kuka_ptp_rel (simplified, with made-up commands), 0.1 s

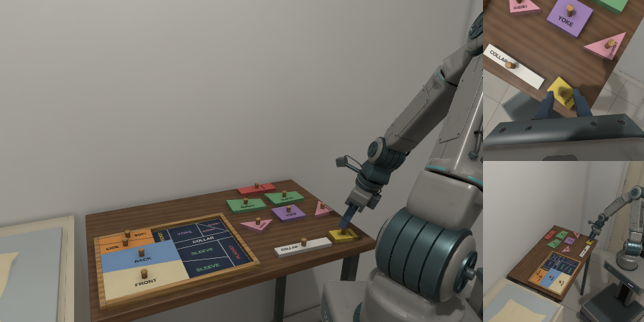R joints 140 31 45 132 -12 18 -59, 48 -398 57, 28 -17 -94, -52 -86 0, 36. Torso joints 507. Base. Camera 340 449 554, 0 -93 -36, -100 -1 2

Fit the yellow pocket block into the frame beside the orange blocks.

PTP_REL {A1 -1.06, A2 0.67, A3 -1.13, A4 0.14, A5 -0.49, A6 -0.99, A7 0.30}
